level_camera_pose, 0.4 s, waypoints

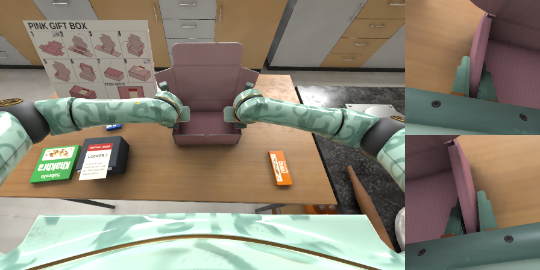R 127 512 365, 0 89 45, 100 0 1, 16. L -98 502 366, 0 86 50, 100 0 1, 9. Base. Head 0 60. Camera 1337, 0 87 50, 100 0 0
R532628341500589545600500501016 L476626342500586550600500501009 B500500500 E500500

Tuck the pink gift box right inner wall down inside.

R532627342500587549600500500026 L475625342500587550600500500026 E499500
